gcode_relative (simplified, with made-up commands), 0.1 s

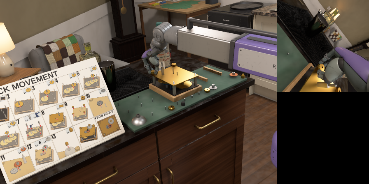R 746 374 102, 10 -18 -98, 86 50 0, 17, tips 15 31 121, 24 63 123, 6 64 122, -8 30 75, -17 31 67. Base. Camera -411 626 599, 88 -13 -45, -21 -97 -12

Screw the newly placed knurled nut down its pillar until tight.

G91 G1 X0.0 Y0.0 Z0.0 A0.1 B0.1 C-11.6 S2.2
M100 (index) -0.2 -1.1 -0.6
M100 (ring) 0.1 -0.4 -1.3
M100 (little) -0.1 -0.4 -1.5
